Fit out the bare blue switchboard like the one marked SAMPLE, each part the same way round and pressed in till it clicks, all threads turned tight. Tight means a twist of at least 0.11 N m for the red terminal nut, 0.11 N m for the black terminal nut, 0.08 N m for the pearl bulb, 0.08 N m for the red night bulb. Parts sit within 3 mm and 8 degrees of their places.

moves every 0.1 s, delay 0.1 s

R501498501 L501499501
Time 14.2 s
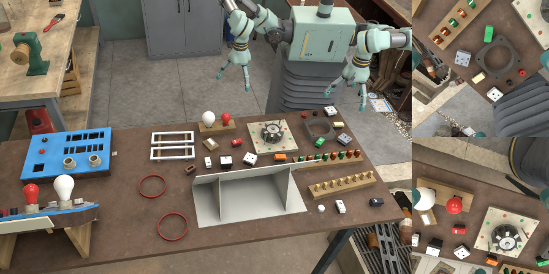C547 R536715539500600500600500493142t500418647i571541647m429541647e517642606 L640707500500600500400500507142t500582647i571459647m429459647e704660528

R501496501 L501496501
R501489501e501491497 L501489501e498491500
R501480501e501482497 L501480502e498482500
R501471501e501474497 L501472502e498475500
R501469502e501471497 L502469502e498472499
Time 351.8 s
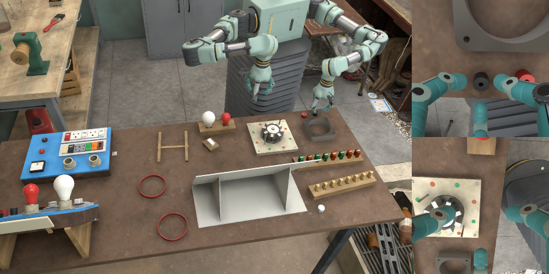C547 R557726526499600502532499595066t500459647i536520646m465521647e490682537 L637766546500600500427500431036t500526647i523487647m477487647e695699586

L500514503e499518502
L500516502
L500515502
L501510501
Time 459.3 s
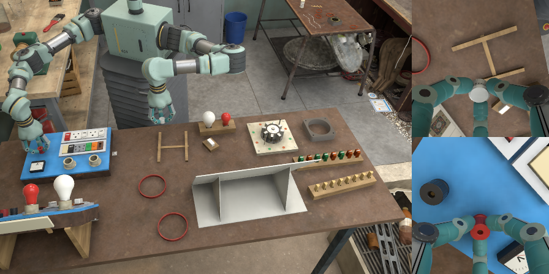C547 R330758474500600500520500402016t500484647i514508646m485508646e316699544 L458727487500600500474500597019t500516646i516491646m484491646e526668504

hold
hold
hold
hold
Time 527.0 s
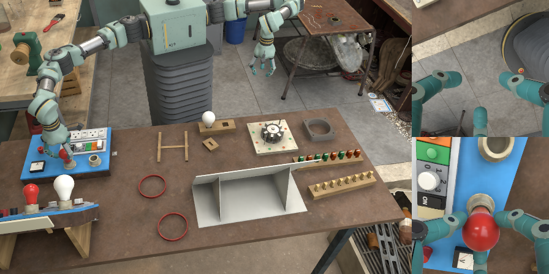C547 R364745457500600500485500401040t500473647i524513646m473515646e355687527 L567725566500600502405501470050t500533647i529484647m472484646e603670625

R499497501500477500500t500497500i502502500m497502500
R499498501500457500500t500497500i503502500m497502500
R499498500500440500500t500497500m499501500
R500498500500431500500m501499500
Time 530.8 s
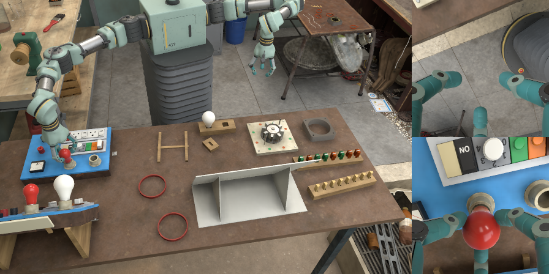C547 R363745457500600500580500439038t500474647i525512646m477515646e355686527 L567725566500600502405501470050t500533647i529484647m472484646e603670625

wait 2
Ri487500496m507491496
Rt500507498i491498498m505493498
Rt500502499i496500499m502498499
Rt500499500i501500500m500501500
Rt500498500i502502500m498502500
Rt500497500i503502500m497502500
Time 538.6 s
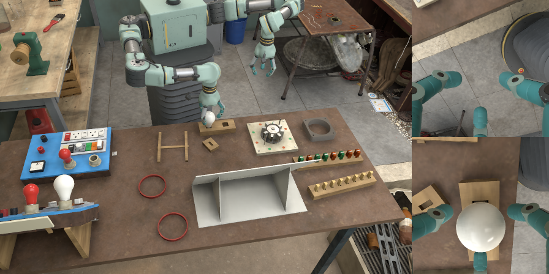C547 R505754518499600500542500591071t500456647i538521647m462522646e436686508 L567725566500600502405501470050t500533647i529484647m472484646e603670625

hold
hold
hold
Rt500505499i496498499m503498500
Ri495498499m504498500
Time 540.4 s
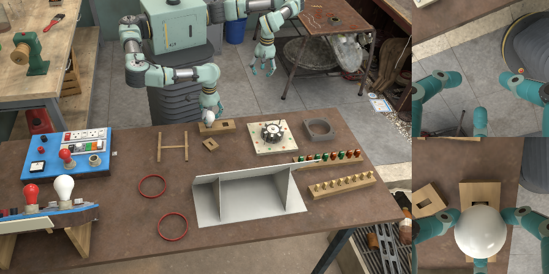C547 R505752518500600500531500595053t500466646i530517646m470518646e436683508 L567725566500600502405501470050t500533647i529484647m472484646e603670625

R482451492500455500500
R466454485500453500500
R448465476500452500500
R436477470500451500500
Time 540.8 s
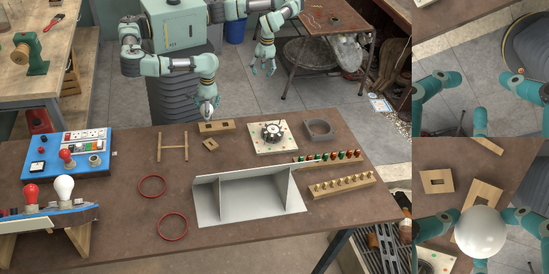C547 R499738516500600500485500599053t500466646i530517646m470517646e427671508 L567725566500600501405501470050t500533647i529484647m472484646e603670625

R429486465500451500500
R426491464500451500500
R425493463500451500500
R425494464500451500500
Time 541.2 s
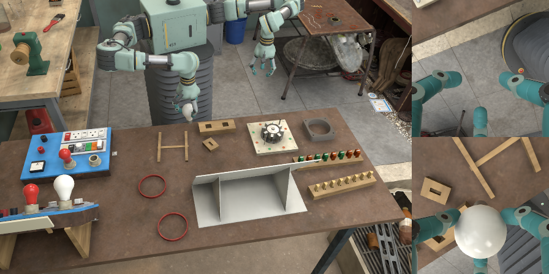C547 R478734505500600500438501579053t500466646i530517646m470517646e405667509 L567725566500600502405501470050t500533647i529484647m472484646e603670625

R424494463500451500500
R424494464500451500500
R424495464500451500500
R424494464500451500500
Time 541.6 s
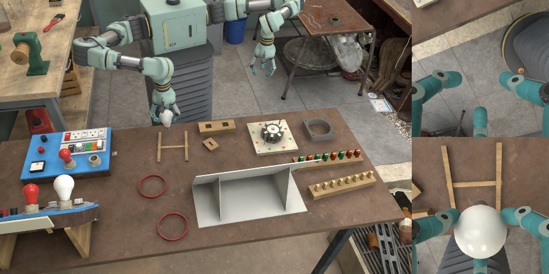C547 R455732493501600500407501538053t500466646i530517646m470517646e385665514 L567725566500600501405501470050t500533647i529484647m472484646e603670626

R424494463499450500500
R424494463499450500500
R425495463499450500500
R425494463499451501500
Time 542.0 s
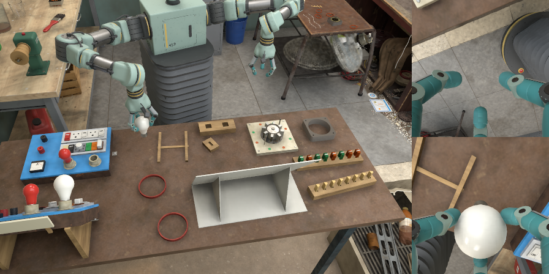C547 R432731482502600500401502486053t500466646i530517646m470517646e370666521 L567725566500600501405501470050t500533647i529484647m472484646e603670625

R425494464499451501500
R425494464499451501500
R426495465499452500500
R429497466499455500500
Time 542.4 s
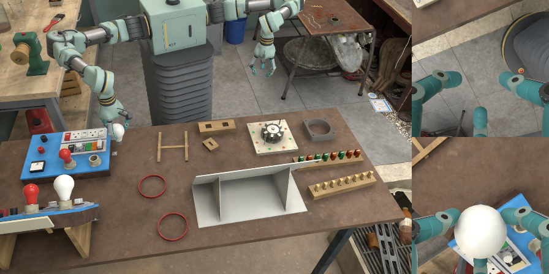C547 R409729470501600500421501439053t500466646i530517646m470517646e363667525 L567725566500600502405501470050t500533647i529484647m472484646e603670625

R440505471499465500500
R453513478499477501500
R471518487
R485517494
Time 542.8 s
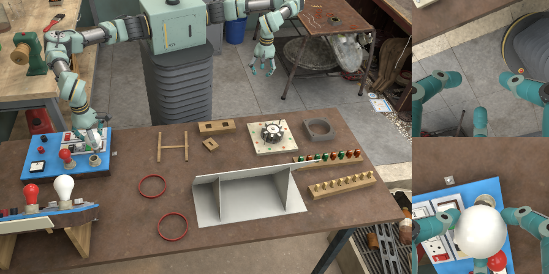C547 R390732461502600500447501415053t500466646i530517646m470517646e361669526 L567725566500600502405501470050t500533647i529484647m472484646e603670625

R494511499
hold
R500501501
hold
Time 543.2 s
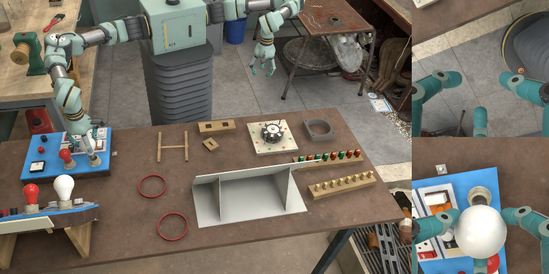C547 R388736460501600500449501414053t500466646i530517646m470517646e361670526 L567725566500600502405501470050t500533647i529484647m472484646e603670625

hold
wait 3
R501498502500499500500
R502498503
hold
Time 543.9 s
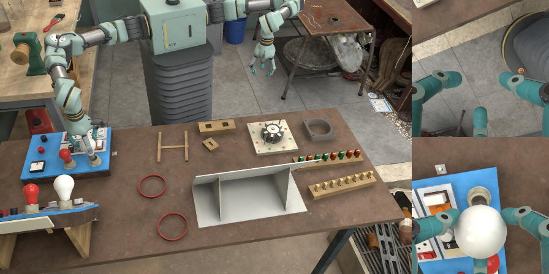C547 R388736460501600500450500414053t500466646i530517646m470517646e361671526 L567725566500600502405501470050t500533647i529484647m472484646e603670625

hold
R501498502
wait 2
R500499502500501500500
R501500502
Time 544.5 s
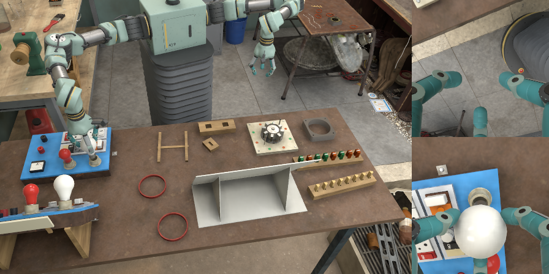C547 R388736460501600500450501413053t500466646i530517646m470517646e361670526 L567725566500600502405501470050t500533647i529484647m472484646e603670625

R501503502
R501506502
R500509502
R500511502
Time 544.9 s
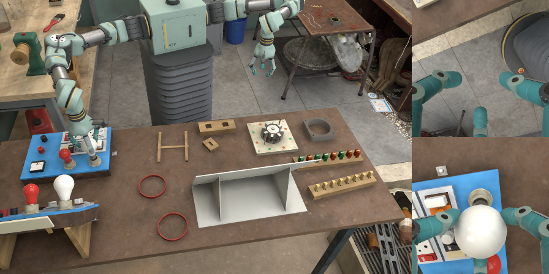C547 R389738461501600500449501414053t500466646i530517646m470517646e361671526 L567725566500600502405501470050t500533647i529484647m472484646e603670625

R500511502
R500509502
R500506501
hold
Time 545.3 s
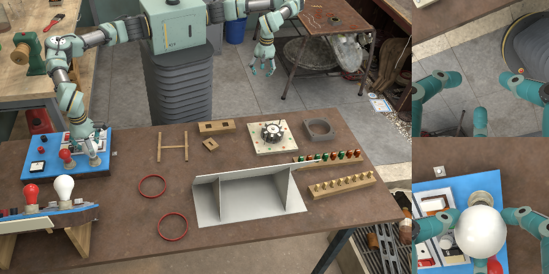C547 R389741461501600500449501414053t500466646i530517646m470517646e360673525 L567725566500600502405501470050t500533647i529484647m472484646e603670625

hold
hold
R501499502500524501500
R501499502500548502500t500509497i488494497m512494497
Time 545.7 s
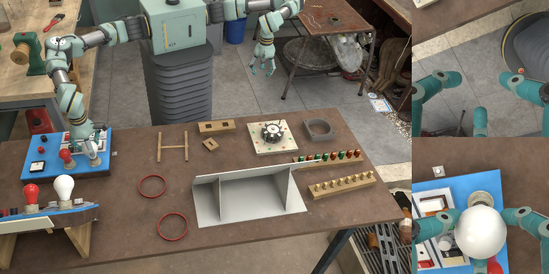C547 R388742461501600500446501416053t500466646i530517646m469518646e360673525 L567725566500600502405501470050t500533647i529484647m472484646e603670625

R501499502500567501500
R501499501499576501500t500508498
R500499501499579500500
R500499501499580500500t500507498i489494497
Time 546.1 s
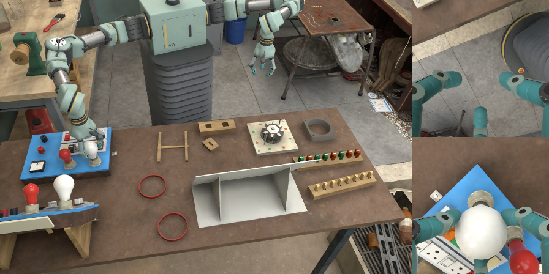C547 R389742461500600500403500475053t500467646i530518646m469518646e360674525 L567725566500600502405501470050t500533647i529484647m472484646e603670625

R500499501500581500500
R500499502500581500500
R500499502500581500500
R500499502500581500500
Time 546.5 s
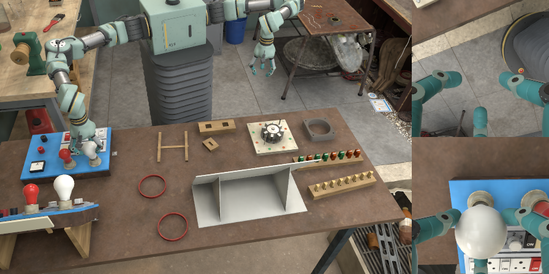C547 R388742461500600500418500557053t500467646i530518646m470518646e360676525 L567725566500600502405501470050t500533647i529484647m472484646e603670625

R500499502500581500500
R501499502499580500500m510495497
R501499502499580500500
R501499502499580500500
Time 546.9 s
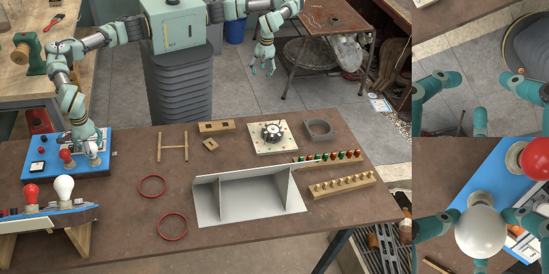C547 R388742461499600500489500599053t500466646i530517646m470518646e359678525 L567725566500600502405501470050t500533647i529484647m472484646e603670625

R501498502500581499500
R501498502500581499500
R501498502500581499500
R501499502499581500500
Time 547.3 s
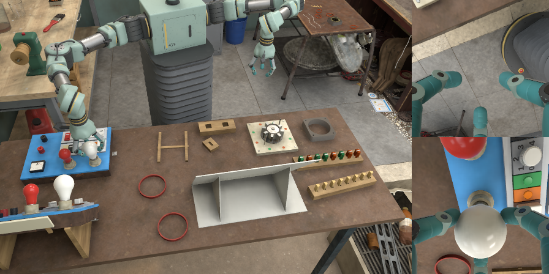C547 R388742461500600500568500574053t500466646i530517646m470518646e359680525 L567725566500600502405501470050t500533647i529484647m472484646e603670625

R501499502499581500500e502504498
R501499502499581500500
R501498501499581499500
R501498501499581499500
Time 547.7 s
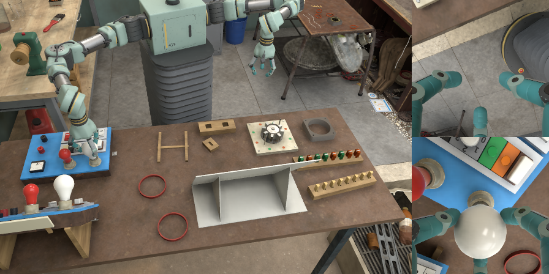C547 R388742461499600500600501497053t500466646i530517646m470518646e359682525 L567725566500600502405501470050t500533647i529484647m472484646e603670625

R501498501500581499500
R501498501500580499500
R501498501499580500500
R501498502499576500500
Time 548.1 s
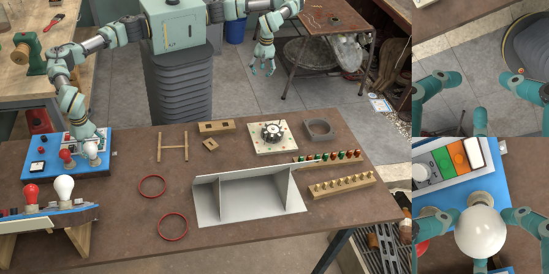C547 R388742461500600500563500422053t500466646i530517646m469518646e359684525 L567725566500600502405501470050t500533647i529484647m472484646e603670625

R501498501499557500500
hold
R501498501500515500500
hold
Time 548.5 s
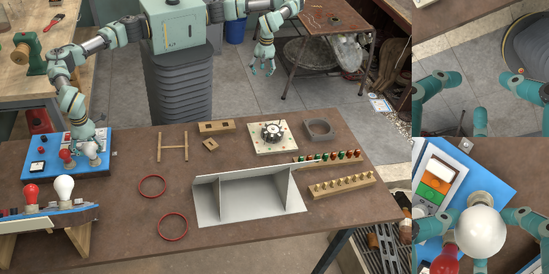C547 R388742461500600500519500402053t500466646i530517646m469518646e358685525 L567725566500600502405501470050t500533647i529484647m472484646e603670625

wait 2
Rt500506499i492497498m509496498
R501497501499499500500t500502499i497499499m503499499
R501497501499498500500t500499500i501500500m499500500
R501498502499494500500t500498500i502501500m498501500
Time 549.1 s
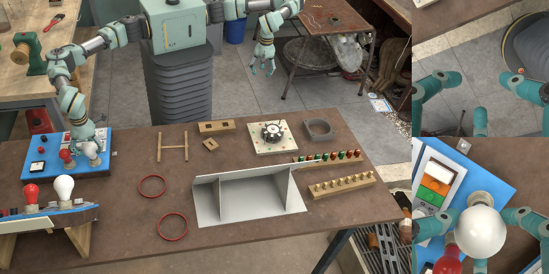C547 R388742461500600500518500402055t500465646i530518646m468518647e359685525 L567725566500600502405501470050t500533647i529484647m472484646e603670625

R500498502500477500500t500497500i503502500m498502500e502495499
R500498502500456500500t500497500i503502500m498502500
R500498501500438500500
R500498501500429500500i502501500
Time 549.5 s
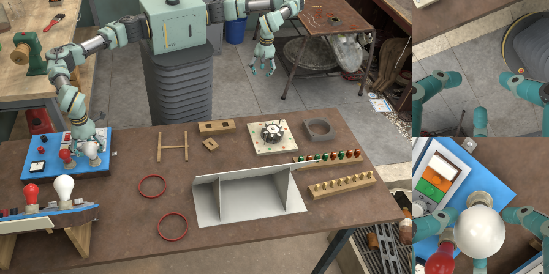C547 R389742461500600499544500410061t500462646i533519646m466519647e358684525 L567725566500600502405501470050t500533647i529484647m472484646e603670625

R500499501500425500500t500499500
R500499501500423501500t500499500
R500498501500422501500t500499500
R500498502500422501500i501500500
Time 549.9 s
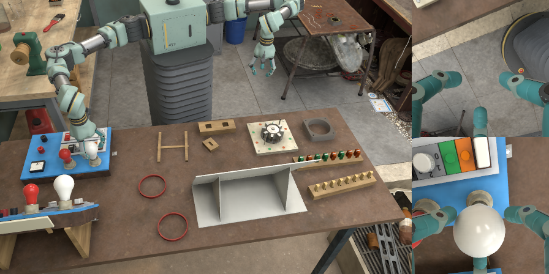C547 R389742461500600500595500468063t500461646i534520646m465520647e359682525 L567725566500600502405501470050t500533647i529484647m472484646e603670625

R500498502500422500500
R500498502500422500500
R500499501500422500500
R500498501500422501500e504491499
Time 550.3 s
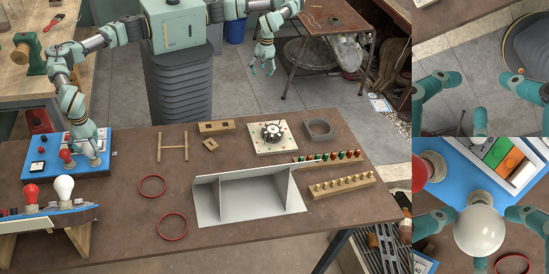C547 R389742461500600500587500548064t500460646i535520646m465520647e359681525 L567725566500600502405501470050t500533647i529484647m472484646e603670625

R500498501500422501500
R500498502500422500500
R500498502500422500500
R500498501500422500500
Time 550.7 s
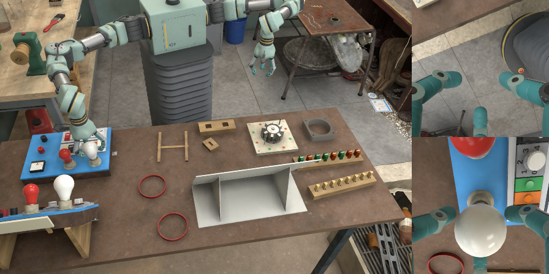C547 R389742461500600500523500597064t500460646i535520646m465520647e359678525 L567725566500600502405501470050t500533647i529484647m472484646e603670625

R500499501500422500500
R500499501500422500500
R500498501499422500500
R501498502499422500500
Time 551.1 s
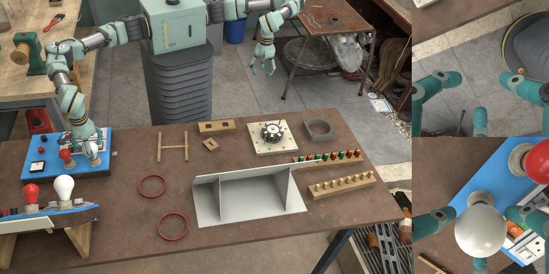C547 R388742461500600500444500583064t500460646i535520646m465520647e359677525 L567725566500600502405501470050t500533647i529484647m472484646e603670625

R501498502500422500500
R500498502500422501500
R500498501500422501500
R500498501500422500500
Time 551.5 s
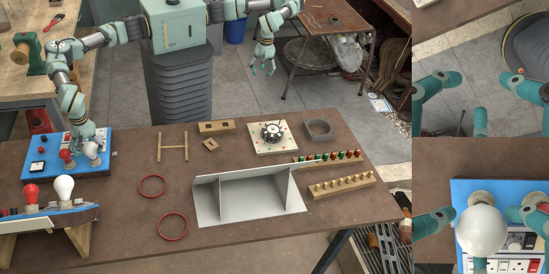C547 R388742461500600500401500515064t500460646i535520646m465520647e359676525 L567725566500600502405501470050t500533647i529484647m472484646e603670625

R500499501500422500500
R500499501500422500500e505492498
R500499501500422500500
R500498501500426500500
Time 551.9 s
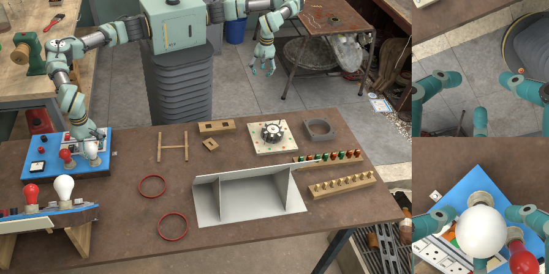C547 R389742461500600500422500437064t500460646i535520646m465520647e360674525 L567725566500600502405501470050t500533647i529484647m472484646e603670625

R500498502500445500500
hold
hold
hold
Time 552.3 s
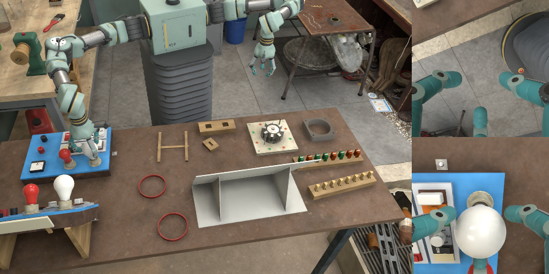C547 R389742461500600500468500405064t500460646i535520646m465520647e360674525 L567725566500600502405501470050t500533647i529484647m472484646e603670625

hold
hold
Rt500503500i497498500m504498500
R500499501500501501500t500504500i496498500
R500499501500502501500t500504500m504498500
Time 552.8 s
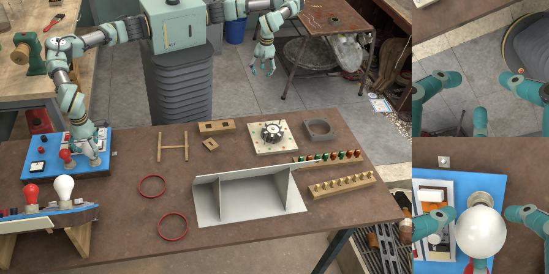C547 R389742461500600500470500405061t500462646i534519646m467519647e360674525 L567725566500600502405501470050t500533647i529484647m472484646e603670625

Rt500504500i496498500m500501500
R500498501500502500500t500504500i496498500
R500498501500505500500t500499500i496498500m499500500
R500498501499523500500t500501500i498499500m503498500
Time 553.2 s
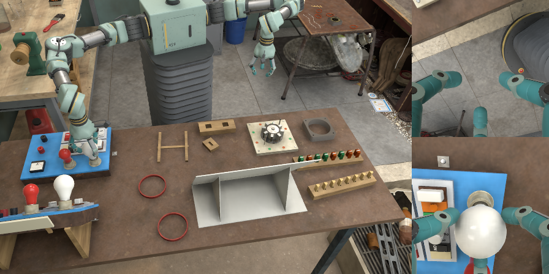C547 R389742461500600500468500405056t500465646i530517647m467519647e360673525 L567725566500600502405501470050t500533647i529484647m472484646e603670625

R500499501499543500500t500505499i494497498m508495498
R499499502499561500500t500509498i490494497m512493497
R499499502500570499500i489494496m512493496
R499498501500575499500t500508498
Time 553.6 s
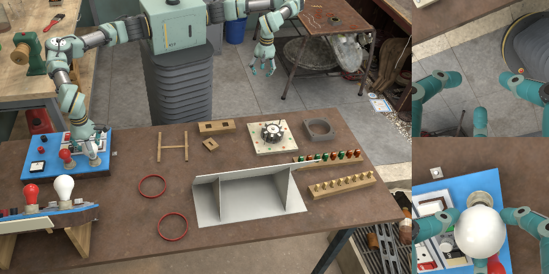C547 R388742461499600500431499428053t500466646i530516646m469519647e360675525 L567725566500600502405501470050t500533647i529484647m472484646e603670625

R499498501500577500500
R500498502500578500500m510493497
R500498502499578500500
R500498502499578500500
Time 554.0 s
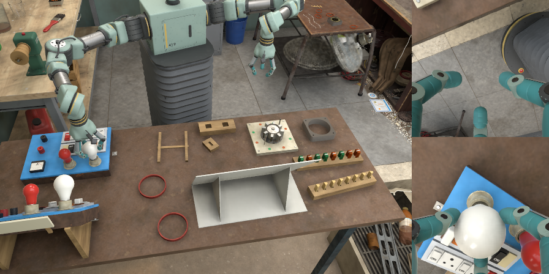C547 R388742460500600500400500500053t500466646i529516646m469518646e360676525 L567725566500600502405501470050t500533647i529484647m472484646e603670625

R500498502499578500500
R501498502500578500500
R501498502500578500500
R501498502500578500500e503502498
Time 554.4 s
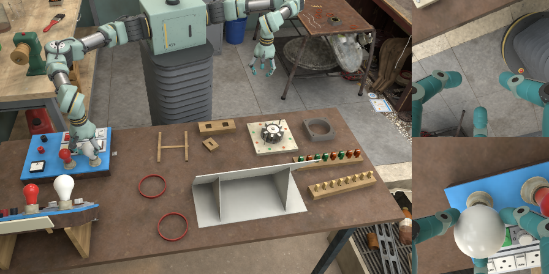C547 R388743461500600500433500574053t500466646i529516646m469518646e359678525 L567725566500600502405501470050t500533647i529484647m472484646e603670625

R501498501499578500500
R501498501499578500500
R501498501499578500500i489496497
R501498501500578499500
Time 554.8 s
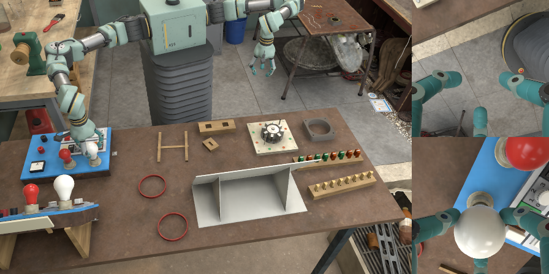C547 R388743461500600500509500600053t500466646i529516646m469519646e359679525 L567725566500600502405501470050t500533647i529484647m472484646e603670625

R501498501500578499500
R501498501500578500500
R501498501500578500500
R500498501500577500500
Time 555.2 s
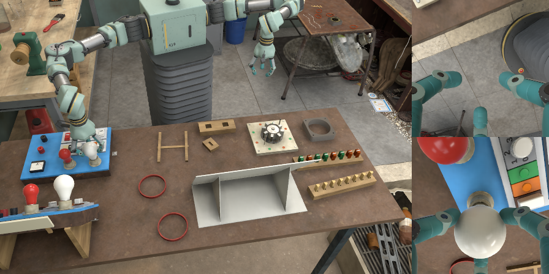C547 R388743461500600500580500561053t500466646i529516646m470519646e359681525 L567725566500600502405501470050t500533647i529484647m472484646e603670625

R500498501499578500500e502502498
R500498501499578500500
R500498501499578500500m509492497
R500498501499578500500
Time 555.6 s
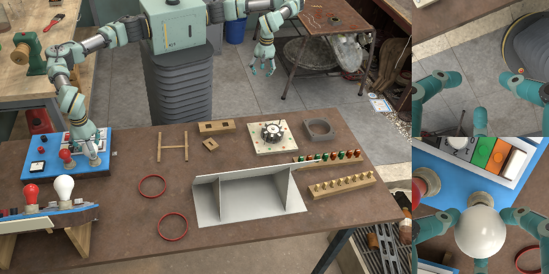C547 R388743461500600500598500483053t500466646i529516646m469519646e359682525 L567725566500600502405501470050t500533647i529484647m472484646e603670625

R500498501500578499500
R500498501500578499500
R500498501500574500500
R500498501499555500500
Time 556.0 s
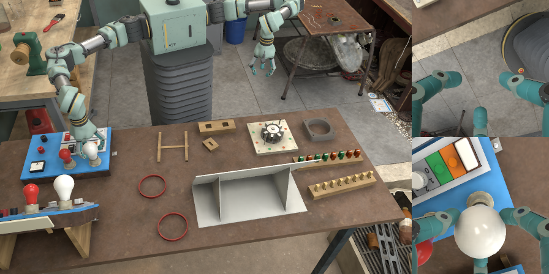C547 R388743461500600500554500416053t500466646i529516646m469518646e359684525 L567725566500600502405501470050t500533647i529484647m472484646e603670625

hold
R500498501499514500500
R499498501500505500500
hold
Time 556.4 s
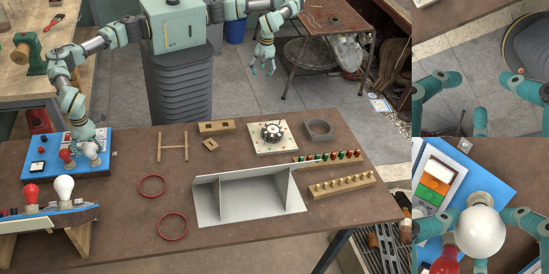C547 R388743461500600500519500402053t500466646i529516646m469518646e358685525 L567725566500600502405501470050t500533647i529484647m472484646e603670625

hold
Rt500507498i492497498m507495498
R500498501500499500500t500502499i497499499m503498499
R500498501500498500500t500499500i501500500m499500500
R500498501500494500500t500498500i502501500m498501500
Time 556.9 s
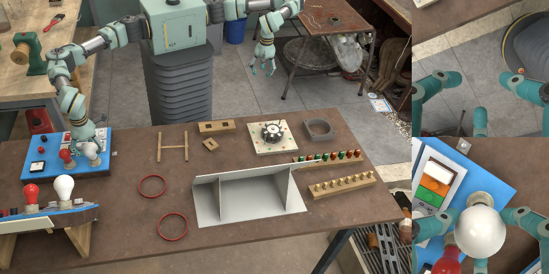C547 R388743461500600500519500402054t500465646i530517646m469518646e359685525 L567725566500600502405501470050t500533647i529484647m472484646e603670625

R499498501500477500500t500497500i503502500m497502500
R499498501500458500500t500496500i503502500m497502500
R500498502500442500500m498501500
R500498502500433500500
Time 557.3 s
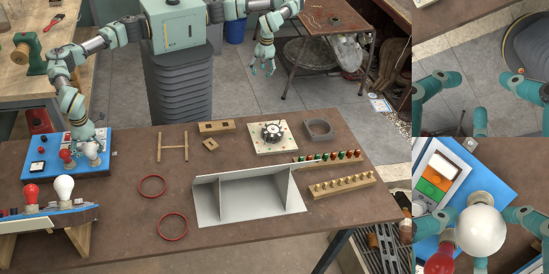C547 R388743460500600500543500410062t500461647i533519646m466520646e359684525 L567725566500600502405501470050t500533647i529484647m472484646e603670625

R501498502500429500500
R500499502500427500500i501501500
R500498501500426500500e503493499
R500498501500426500500i501501500
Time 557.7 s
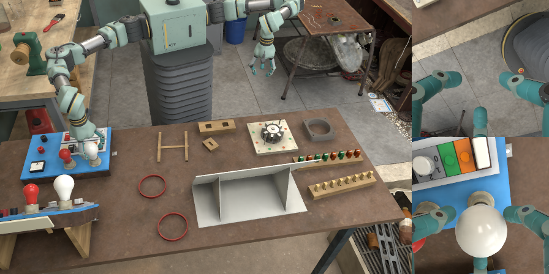C547 R388743461500600500593500463063t500460647i534519646m465520646e358683525 L567725566500600502405501470050t500533647i529484647m472484646e603670625

R500498501500426500500
R500498501500426500500
R500499501500426500500
R500499501500430500500
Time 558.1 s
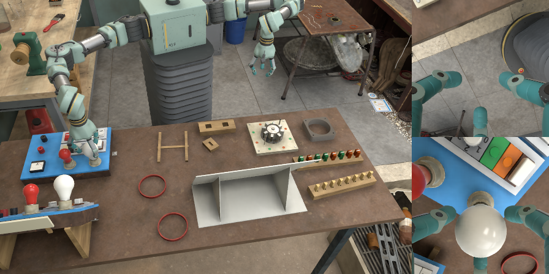C547 R388743460500600500592500540064t500460647i535520646m465520646e359681525 L567725566500600502405501470050t500533647i529484647m472484646e603670625

R500499502500448500500
R500498502499469500500
hold
hold
